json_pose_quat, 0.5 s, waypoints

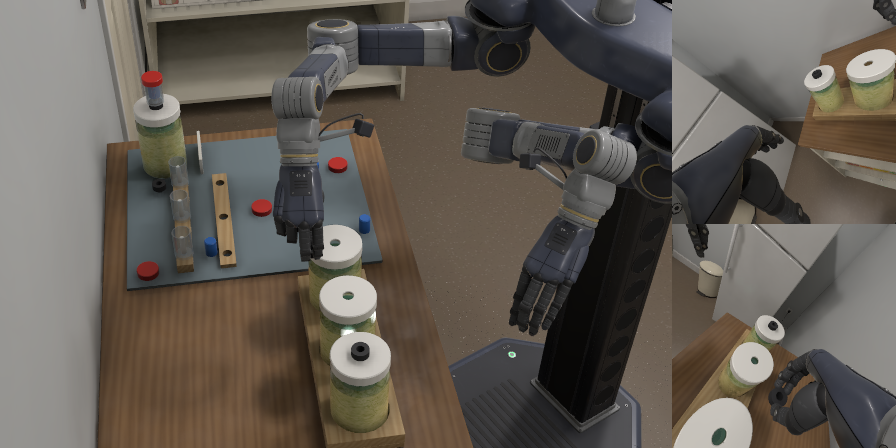R 587 -42 1085, 0 -1 -100, 51 86 -1, 19, tips 15 27 124, 24 61 125, 6 60 125, -10 43 56, -22 42 51. L 356 237 1083, 0 0 -100, -94 -34 0, 96, tips 15 12 123, 21 -106 124, 4 -106 125, -13 -107 122, -28 -104 102. Base. Camera 1152 930 2158, -39 -63 -67, -84 54 0
{"right": {"position": [0.587, -0.042, 1.085], "rotation": [0.001, 0.262, 0.965, -0.003], "gripper": 0.019, "thumb": [0.015, 0.027, 0.124], "index": [0.024, 0.061, 0.125], "middle": [0.006, 0.060, 0.125], "ring": [-0.010, 0.043, 0.056], "little": [-0.022, 0.042, 0.051]}, "left": {"position": [0.356, 0.237, 1.083], "rotation": [0.001, 0.818, -0.575, -0.002], "gripper": 0.096, "thumb": [0.015, 0.012, 0.123], "index": [0.021, -0.106, 0.124], "middle": [0.004, -0.106, 0.125], "ring": [-0.013, -0.107, 0.122], "little": [-0.028, -0.104, 0.102]}, "base": [0.000, 0.000, 0.000]}

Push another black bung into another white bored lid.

{"right": {"position": [0.567, 0.034, 1.068], "rotation": [0.001, 0.159, 0.987, -0.002], "gripper": 0.004, "thumb": [0.018, 0.047, 0.118], "index": [0.022, 0.048, 0.121], "middle": [0.006, 0.054, 0.121], "ring": [-0.011, 0.042, 0.056], "little": [-0.021, 0.042, 0.051]}, "left": {"position": [0.355, 0.238, 1.083]}}
